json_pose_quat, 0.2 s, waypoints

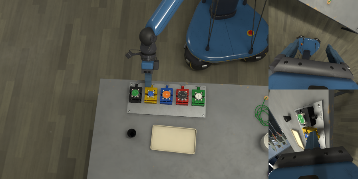R 571 -584 893, 65 -14 -74, -72 17 -67, 0. L 531 -30 1056, 1 -1 -100, 1 -100 1, 94. Camera 1078 -571 2218, -35 -6 -94, 13 99 -11
{"right": {"position": [0.571, -0.584, 0.893], "rotation": [0.226, -0.582, 0.730, -0.277], "gripper": 0.000}, "left": {"position": [0.531, -0.030, 1.056], "rotation": [0.003, 1.000, 0.003, 0.005], "gripper": 0.094}}

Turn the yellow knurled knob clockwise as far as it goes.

{"right": {"position": [0.574, -0.559, 0.893], "rotation": [0.224, -0.583, 0.730, -0.279], "gripper": 0.001}, "left": {"position": [0.530, -0.025, 1.056], "rotation": [0.005, 1.000, 0.005, 0.005]}}
